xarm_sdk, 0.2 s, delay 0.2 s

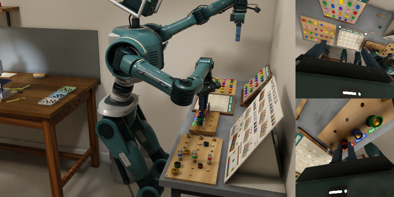R 371 -67 57, 0 -1 -100, -48 -88 1, 17. L 501 226 343, 0 0 -100, 0 -100 0, 110. Base. Camera 500 -1527 655, -25 90 -36, 97 26 -1
right.set_servo_cartesian([370.8, -66.7, 57.3, 179.7, 0.0, -28.6])
right.set_gripper_position(134)
left.set_servo_cartesian([500.9, 226.2, 342.9, 180.0, -0.1, 0.0])
left.set_gripper_position(850)
base.move(0.0, 0.0, 0.0)

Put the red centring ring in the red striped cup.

right.set_servo_cartesian([370.9, -66.5, 54.7, 179.7, -0.1, -28.6])
right.set_gripper_position(250)
left.set_servo_cartesian([500.9, 226.1, 343.0, 180.0, 0.0, 0.0])
base.move(-0.1, -0.1, 0.0)
